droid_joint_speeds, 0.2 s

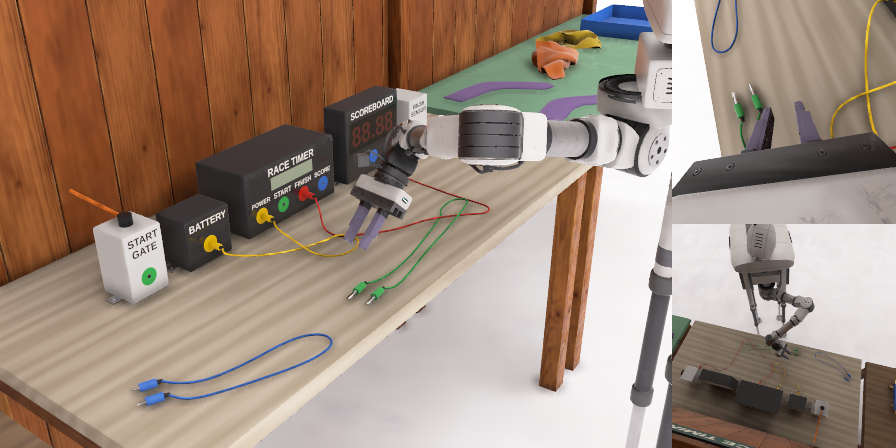R joints -54 107 105 123 119 94 -129, 726 92 72, 38 57 -73, 84 -54 2, 30. Torso joints 587. Base. Camera 400 1401 781, 24 -86 -45, -97 -25 -4

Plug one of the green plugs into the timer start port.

[-0.02, 0.06, 0.06, 0.03, -0.36, 0.26, -0.60, 0.73, -0.001, 0.000, 0.000, 0.00]
